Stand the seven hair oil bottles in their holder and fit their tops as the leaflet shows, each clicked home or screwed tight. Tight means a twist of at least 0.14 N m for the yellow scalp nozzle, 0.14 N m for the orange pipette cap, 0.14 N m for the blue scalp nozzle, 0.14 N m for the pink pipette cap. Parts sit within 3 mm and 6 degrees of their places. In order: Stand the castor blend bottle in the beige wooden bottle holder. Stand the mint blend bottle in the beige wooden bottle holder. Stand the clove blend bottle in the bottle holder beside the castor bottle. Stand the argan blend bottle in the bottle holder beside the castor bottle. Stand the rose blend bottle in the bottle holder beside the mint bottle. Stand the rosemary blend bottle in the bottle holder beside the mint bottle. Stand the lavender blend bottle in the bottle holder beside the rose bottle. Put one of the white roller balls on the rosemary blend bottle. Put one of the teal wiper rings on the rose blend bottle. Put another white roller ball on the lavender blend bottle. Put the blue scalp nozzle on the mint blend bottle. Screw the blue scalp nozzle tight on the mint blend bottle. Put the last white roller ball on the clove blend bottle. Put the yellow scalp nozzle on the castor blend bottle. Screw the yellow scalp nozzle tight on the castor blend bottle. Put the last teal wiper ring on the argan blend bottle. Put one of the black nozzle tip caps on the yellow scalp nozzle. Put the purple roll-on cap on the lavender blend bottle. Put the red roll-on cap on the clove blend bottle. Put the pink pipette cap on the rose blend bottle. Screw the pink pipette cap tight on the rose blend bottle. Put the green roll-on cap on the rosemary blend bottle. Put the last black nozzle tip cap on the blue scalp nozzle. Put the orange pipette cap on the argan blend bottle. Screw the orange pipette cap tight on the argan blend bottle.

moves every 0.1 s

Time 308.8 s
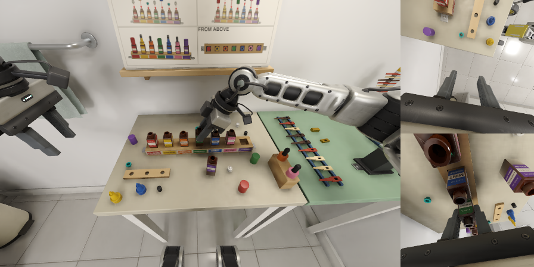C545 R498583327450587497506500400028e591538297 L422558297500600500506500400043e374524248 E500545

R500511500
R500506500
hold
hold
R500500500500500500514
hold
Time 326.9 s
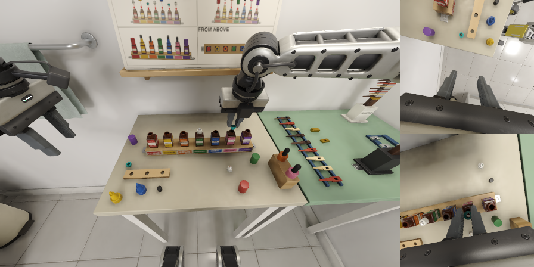C545 R526572331499597523600500506016e595512293 L422558297500600500506500400043e374524248 E500545

hold
R500504500
R500508500
R500507500
R500504501
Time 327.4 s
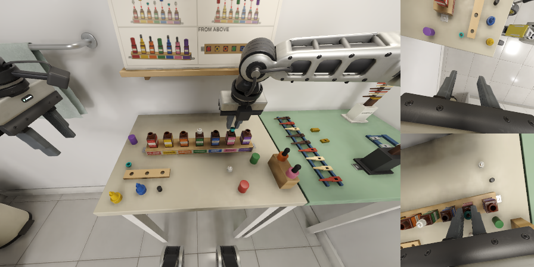C545 R526574331499597523600500506016e595513293 L422558297500600500506500400043e374524248 E500545

R500502502
R500501503
R500500503
R500500503501500500500
R500500500508500501500
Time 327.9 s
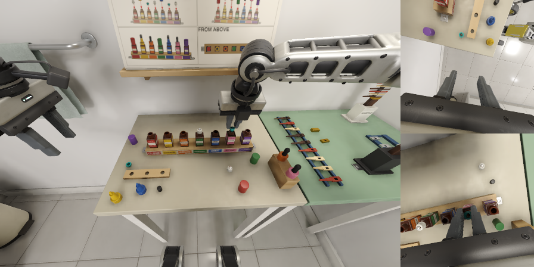C545 R526575333499597523600500506016e594514294 L422558297500600500506500400043e374524248 E500545

R500501498516500501500
R500500497519500501500
R500501496517500501500
R500504497511500501500
R500507499
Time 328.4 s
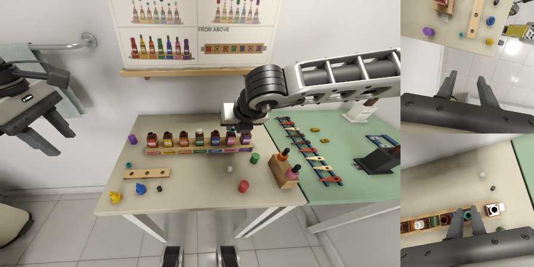C545 R526576331497587550600500506016e598514291 L422558297500600500506500400043e374524248 E500545

R500505500
hold
hold
R500503500499500500515
R500501500499500499514
hold
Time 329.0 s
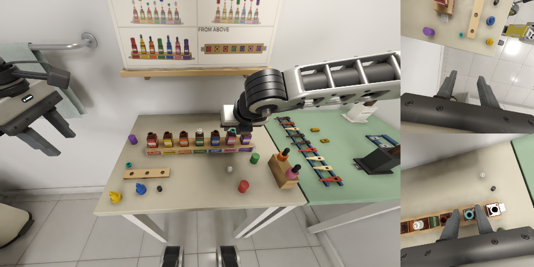C545 R526576331497586550600500506030e598514291 L422558297500600500506500400043e374524248 E500545

R500499500
R501494499499499500500
R503489498500498500500
R506489501500497501500
R509492504500496500500
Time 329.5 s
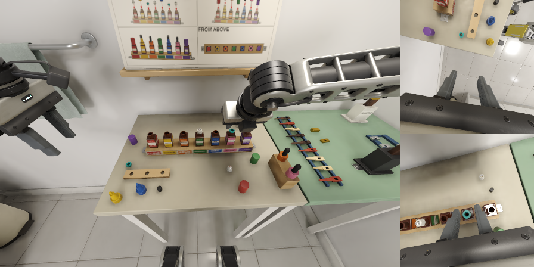C545 R528572331496587550600500509030e600513289 L422558297500600500506500400043e374524248 E500545

R509497508500496500500
R507501511499496500500
R507505514499495500500
R507508518499494500500
R509513527499493500500e501506500
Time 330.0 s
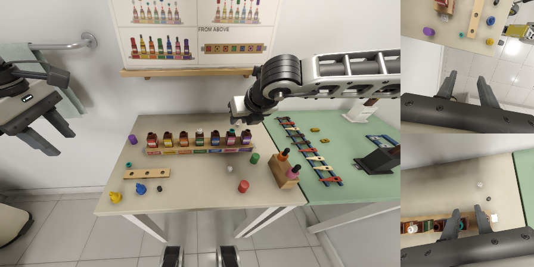C545 R532573337492587548599500517030e604515287 L422558297500600500506500400043e374524248 E500545

R511520535499492499500
R512525537500492500500
R514528534501493500500
R513524525502495500500
R509518516502497501500
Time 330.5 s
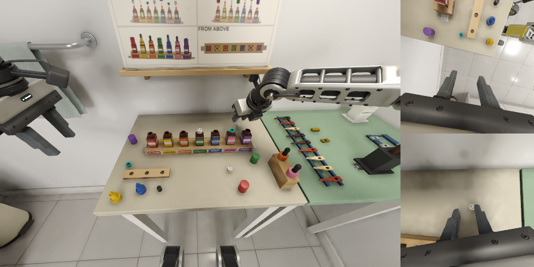C545 R538586356485587546595500531030e604522289 L422558297500600500506500400043e374524248 E500545

R505510508
R502503502501500500500
hold
hold
R500506502
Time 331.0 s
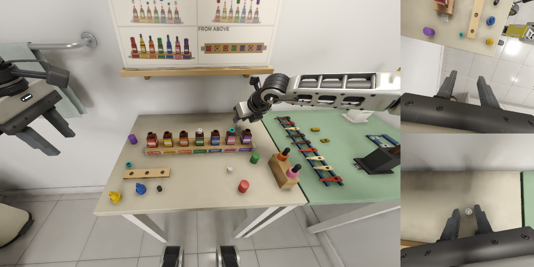C545 R540589358484587547595500532030e604524289 L422558297500600500506500400043e374524249 E500545

R499511504
R498512504
R499510503
R499507502
hold
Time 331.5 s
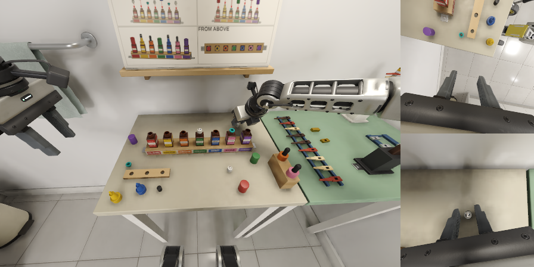C545 R539594359484587547595500532030e603526290 L422558297500600500506500400043e374524249 E500545

hold
R500500500500500500470
hold
hold
hold
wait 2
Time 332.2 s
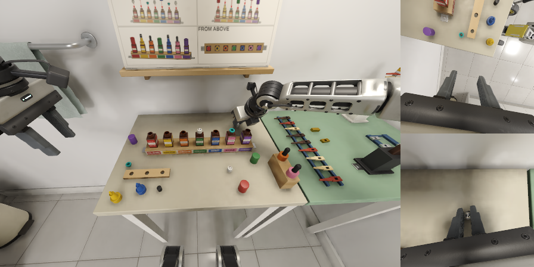C545 R539594360484587547595500532014e602526290 L422558297500600500506500400043e374524249 E500545

R500491497499500500500
R501482493498500500500
R501475483496500499500
R500472474494500498500
R501469470492500497500e506479491
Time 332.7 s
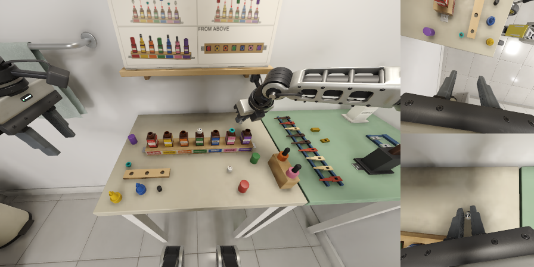C545 R540584352485589543595500532014e605521287 L422558297500600500506500400043e374524249 E500545

R501469468491500497500
R500471467489500496500
R498476467488500496500
R498487471489500497500
R499497478492500497500
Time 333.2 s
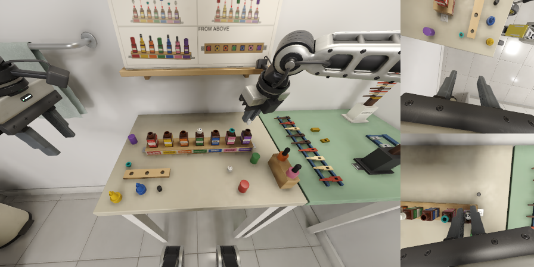C545 R539570335491596525595500532014e606513284 L422558297500600500506500400043e374524249 E500545

R500502488495500498500
hold
hold
R500500500
R500501500
R499504500
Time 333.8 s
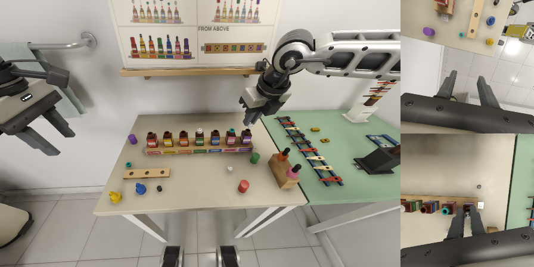C545 R539571332493598521595500532014e606512284 L422558297500600500506500400043e374524249 E500545

R499508500
R500507500
R500504500
R500501502
R499500503
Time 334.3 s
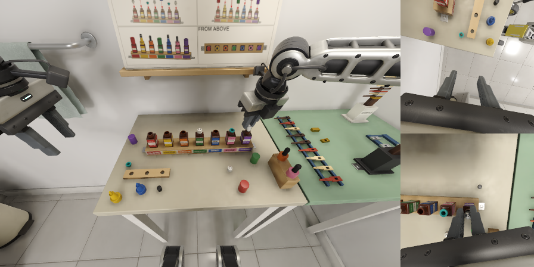C545 R539574332493598521595500532014e606514285 L422558297500600500506500400043e374524249 E500545

R499500503
R499500502502500501500
R500501500508500503500
R501501498515500505500
R501502496518500505500e519504482
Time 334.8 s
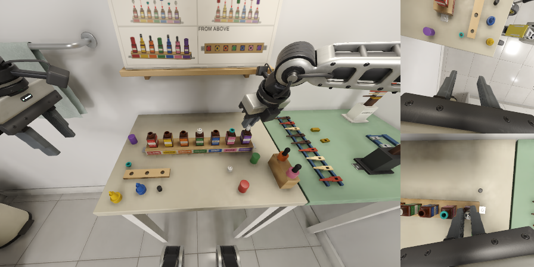C545 R539574333490595529595500532014e609515282 L422558297500600500506500400043e374524249 E500545

R501501496517500506500
R500504497510500504500
R500507499
R500506500
hold
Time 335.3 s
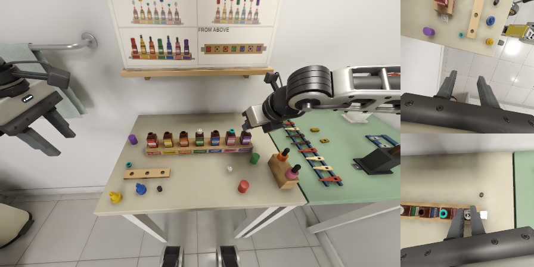C545 R539575332484586548595500532014e614518278 L423558297500600500506500400043e374524249 E500545

R500505499499500500500
hold
R500505500499500500514
R500503500499500500504
R501501500499500500503
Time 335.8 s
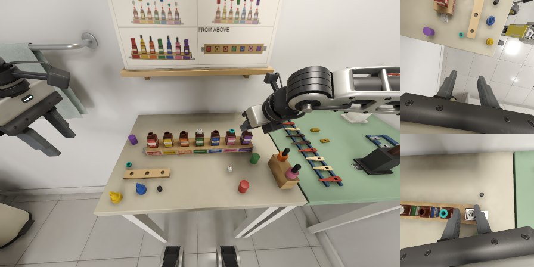C545 R539575332484586548595500532028e614518277 L422558297500600500506500400043e374524248 E500545

R501500500
R501499500
R502490497499500499500
R505479492498500499500 L502501500500499500496
R513471485495501498500 L509507497500493500500
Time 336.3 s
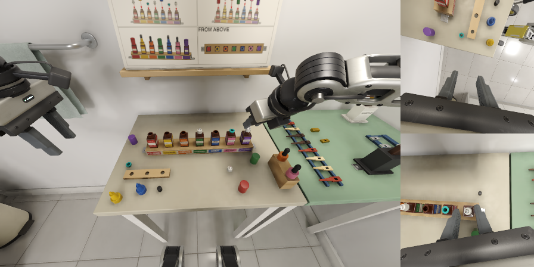C545 R540571330484587547595500532029e615516275 L423558297500600500507500400039e374524249 E500545

R522468479491502497500 L518514494500485500500
R529470475488502497500 L529521492500476500500
R535475474486502496500 L537526490500469500500
R542487475484502495500 L540529489500466500500
R546498476483502495500e512504476 L540530489500465500500
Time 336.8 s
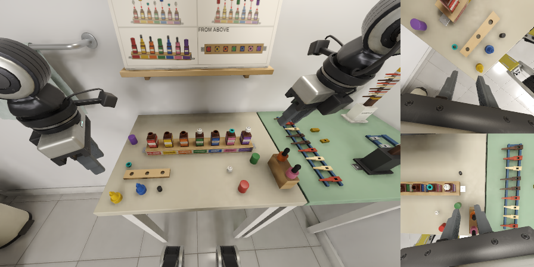C545 R560557316493597524596500528029e622514263 L441572292499600500557501418039e377525258 E500545

R547504477483503495500 L540529489500465500500e516500534
R546505478484503495500 L538527489500467499500
R537503482486503497500 L530522492500473499500
R526501487490502498500 L522516494500481499500
R513500493495501498500 L511508497500490500500
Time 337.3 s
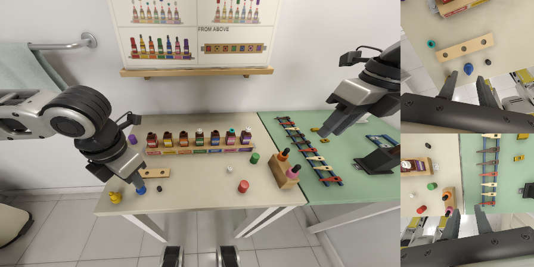C545 R579558307499600501597501524029e627518254 L458584288500600500589500454039e386527275 E500545

R504500497
L500500500
hold
L500501500
L500508500
L500516501
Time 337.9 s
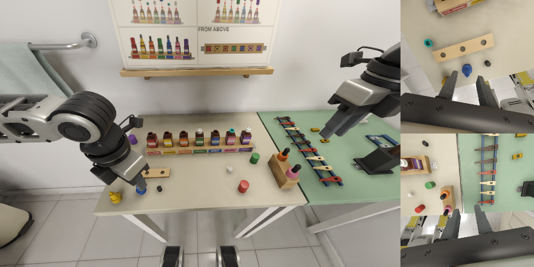C545 R580558306500600500597500523029e627518253 L458587288500600500589500455039e387527276 E500545

L500521501
L500522500
L500520500
L499517500
L500510500
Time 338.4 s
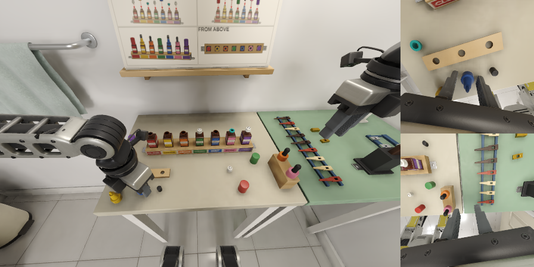C545 R580558306500600500597500523029e627518253 L458597288500600500589500455039e388533277 E500545

hold
hold
L500500500500500500461
hold
hold
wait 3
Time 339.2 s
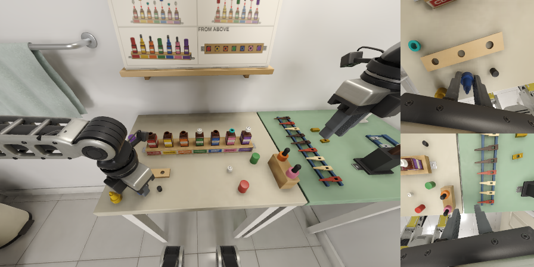C545 R580558306500600500597500523029e627518253 L458597288500600500589500455024e388534277 E500545

L504491501499495500500
L509481503498489501500e508489511
Re500500500 L520474506495477502500e520485522
L531471510492465502500e528486528
L537472513490458501500e531488527
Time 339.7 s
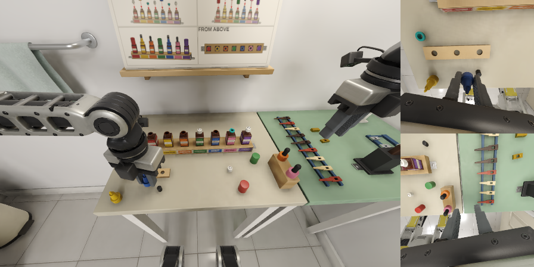C545 R580558306500600500597500523029e627518253 L467587291499600492599500488024e396528285 E500545

L539475516491456499500e527489521
L540480520493456498500
L540486524495455498500
L540490528497455497500
L540492531498455497500
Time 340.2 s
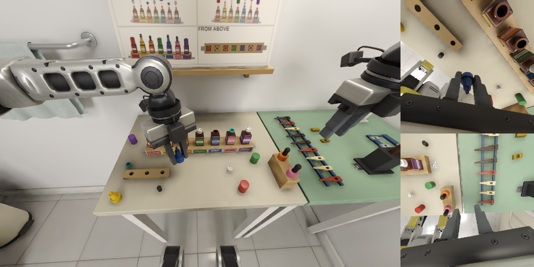C545 R580558306500600500597500523029e627518253 L488577303514598484575500567024e411524295 E500545

L540493532498455497500e525494511
L539494533499456496500e524491509
L535495536500459496500
L530495538500464497500
L521498533501475497500
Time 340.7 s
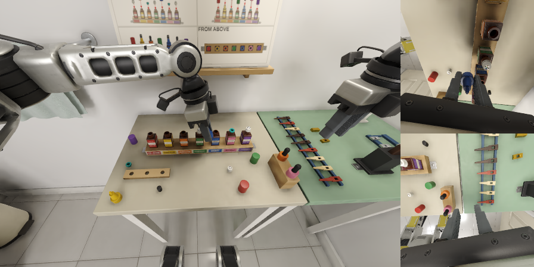C545 R580558306500600500597500523029e627518253 L508573322527596498505501600024e425521301 E500545

L512500525501485498500
L505500514501492499500
hold
hold
hold
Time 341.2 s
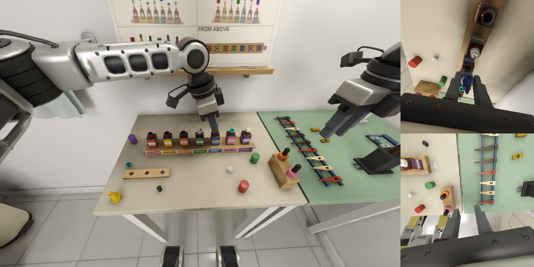C545 R580558306500600500597500523029e627518253 L512573328529596503490500600024e428521302 E500545

L500505500
L500509499
L500509499
L501505500
L502502501
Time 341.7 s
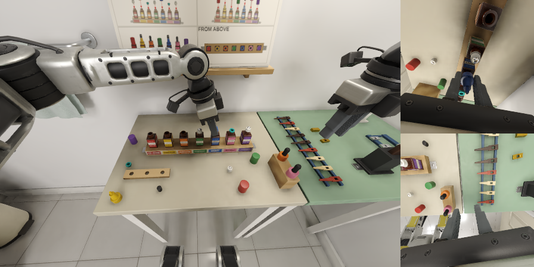C545 R580558306500600500597500523029e627518253 L512576328529596503490500600024e428522302 E500545

L503501500
L503500500
L503500500
L502500500
L502501500500500501500
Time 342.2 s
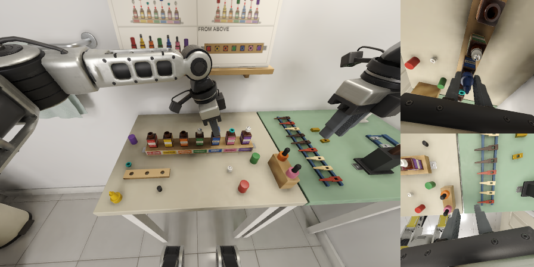C545 R580558306500600500597500523029e627518253 L513576328529596503490500600024e430522302 E500545

L501501500499500508500
L500502500499500516500
L499502500499500519500
L499502500499500518500
L498502500499500511500
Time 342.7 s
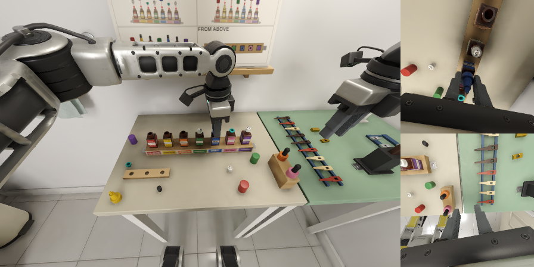C545 R580558306500600500597500523029e627518253 L513577328503600500490500600024e444518304 E500545

L499502500
hold
hold
hold
L500501500500523500500e501499500
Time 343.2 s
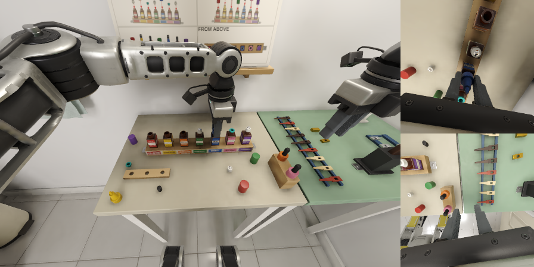C545 R580558306500600500597500523029e627518253 L513578328500600500495500600024e445518304 E500545

L500501500500547500500
L500501500500554500500
L500501500500554500500e501504501
L500501500500555500500
L500501500500555500500
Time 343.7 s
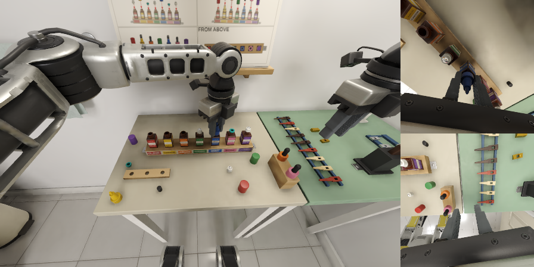C545 R580558306500600500597500523029e627518253 L513578329500600500583500556024e445520304 E500545

L500501500500555500500
L500501500500555500500e500501500
L500501499500554500500
L500501499500554500500
L500501500500555500500
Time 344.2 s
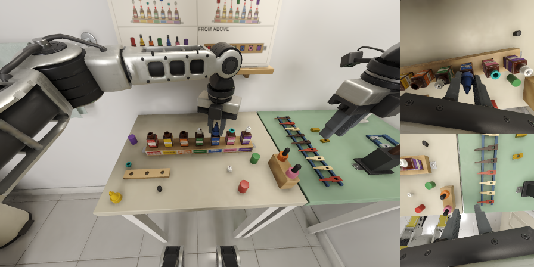C545 R580558306500600500597500523029e627518253 L513578328500600500594500466024e445522304 E500545

L500501500500555500500e499502500
L500501500500555500500
L500501500500555500500
L500501500500554500500
L500501499500554500500e499502500
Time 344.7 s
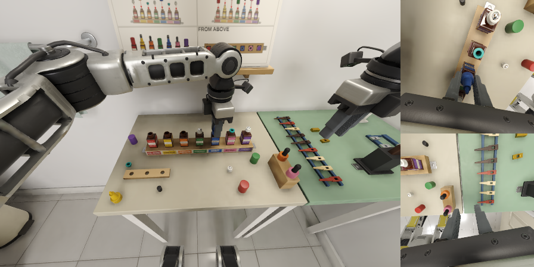C545 R580558306500600500597500523029e627518253 L513578329500600500508500400024e445524304 E500545

L500501499500555500500
L500501500500555500500
L500501500499555500500e501501500
L500501500499551500500
L500501499500534500500
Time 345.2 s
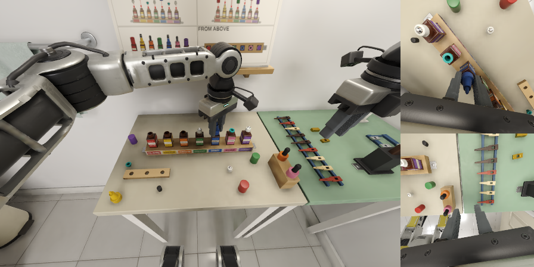C545 R580558306500600500597500523029e627518253 L513578329500600500425500433024e445525304 E500545

L500501499500516500514
L500501500500506500511
L500500500
hold
hold
hold
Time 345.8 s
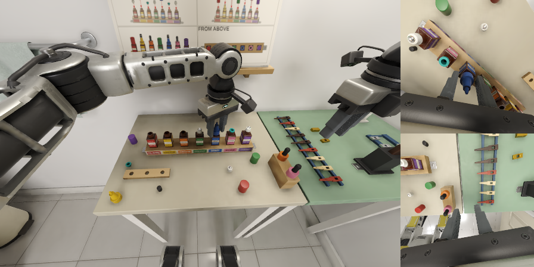C545 R580558306500600500597500523029e627518253 L513578328500600500416500445035e445525304 E500545

L500500500500476500500
L500500500500453500500e501496500
L500500500500446500500
L500500500500446500500
L500500500500446500500
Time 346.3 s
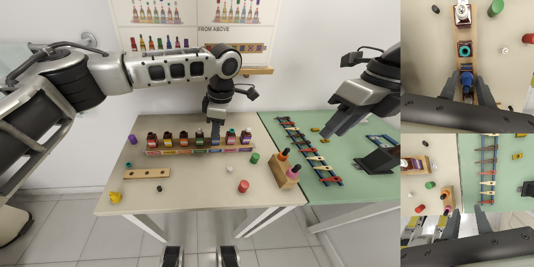C545 R580558306500600500597500523029e627518253 L513578328500600500477500403035e445524304 E500545

L500500500500445500500e501497500
L500500500500445500500
L500500501500446500500e499495499
L500500500500446500500
L500500500500445500500
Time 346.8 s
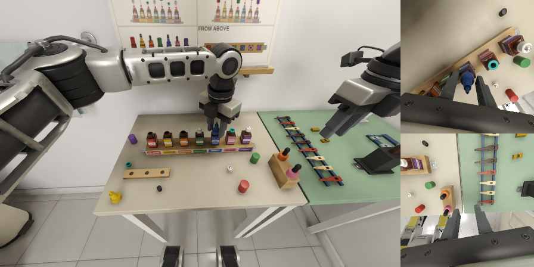C545 R580558306500600500597500523029e627518253 L513578328500600500580500439035e445522304 E500545

L500500500500445500500e501497500
L500500500500446500500
L500500500500446500500
L500500500500445499500e498495499
L500500500500445499500
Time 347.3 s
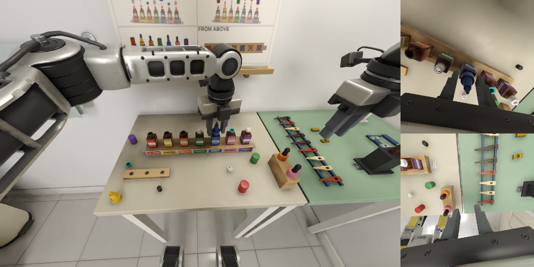C545 R580558306500600500597500523029e627518253 L513578328500600500592500538035e445521304 E500545

L500499500500445500500
L500500500500446500500
L500500500500446500500e500494499
L500500500500445500500
L500500500500449500500
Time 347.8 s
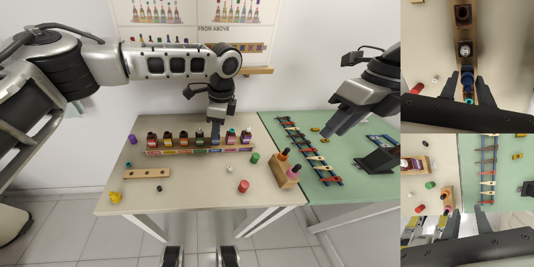C545 R580558306500600500597500523029e627518253 L513578328500600500514500599035e446518304 E500545

L500501500500466500500
L500500500500484500478
hold
L500500500500499500500
hold
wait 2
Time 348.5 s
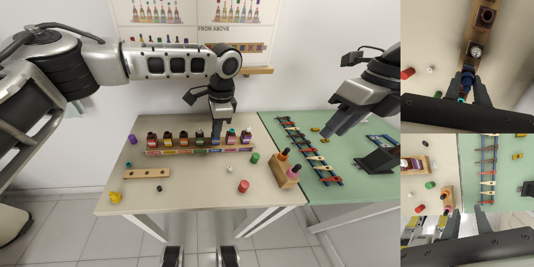C545 R580558306500600500597500523029e627518253 L513578328500600500491500600024e446518304 E500545

L500500500500523500500e500499500
L500500500500546500500
L500500500500554500500
L500500500500555500500
L500500500500555500500e499502500
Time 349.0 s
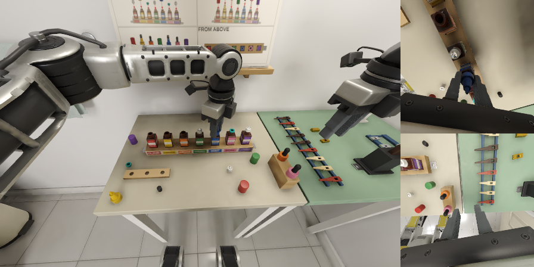C545 R580558306500600500597500523029e627518253 L513579328500600500562500578024e445521304 E500545

L500500500500554500500
L500500500499554500500
L500500500499555500500e499502500
L500500500500555500500
L500500499500555500500
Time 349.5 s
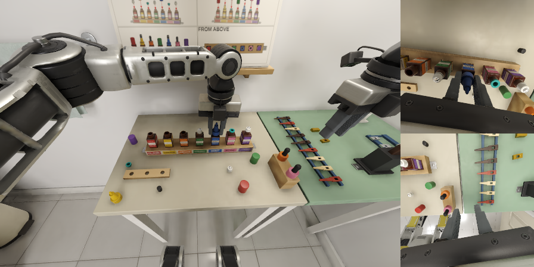C545 R580558306500600500597500523029e627518253 L513579329500600500600500496024e445522304 E500545

L500500499500555500500
L500500499499554500500e500502500
L500500499499554500500
L500500499500555500500
L500500499500555500500e499501500
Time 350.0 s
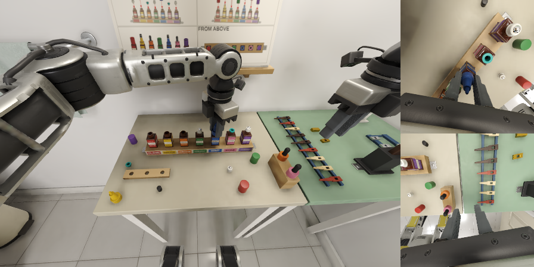C545 R580558306500600500597500523029e627518253 L513579328500600501538501408024e445524304 E500545

L500500500499555500500
L500500500499555500500
L500500499500554500500
L500500499500554500500e500501500
L500500499500552500500
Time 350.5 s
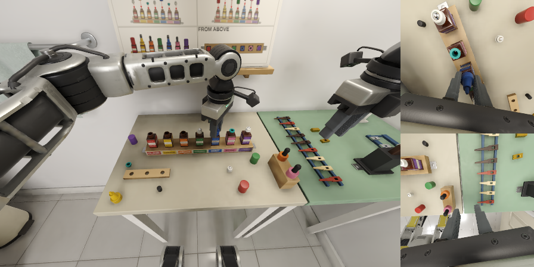C545 R580558306500600500597500523029e627518253 L513579328500600501448501415024e445525304 E500545

L500500499500535500500
L500500499499516500515
L500500500499505500511
hold
hold
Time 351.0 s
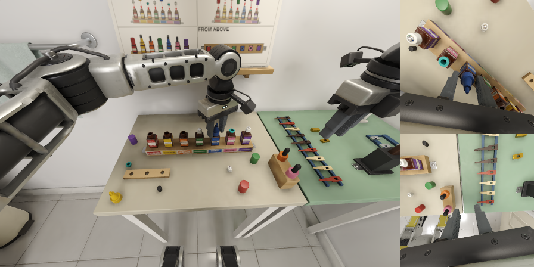C545 R580558306500600500597500523029e627518253 L513579328500600500416500445035e445526304 E500545

L500500500
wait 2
L500500500500477501500e502497500
L500500500500454501500
L500500500500446500500e501496500
L500500500500446500500
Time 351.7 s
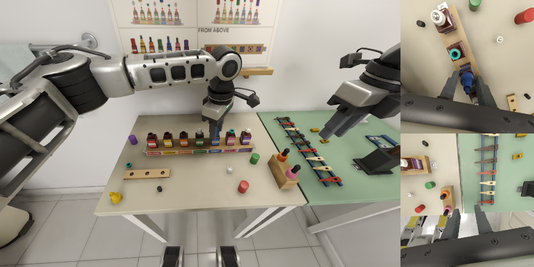C545 R580558306500600500597500523029e627518253 L513579328500600500458500409035e445525304 E500545

L500500500500445500500
L500500500500445500500
L500500500500446500500e498496499
L500500500500446500500
L500500500500445500500
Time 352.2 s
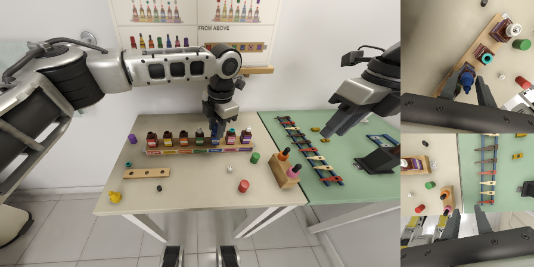C545 R580557306500600500597500523029e627518253 L513578328500600500557500418035e445523304 E500545

L500500500500445500500e500497500
L500500500500445500500
L500500500500446500500
L500500500500446500500e499495499
L500500500500445500500
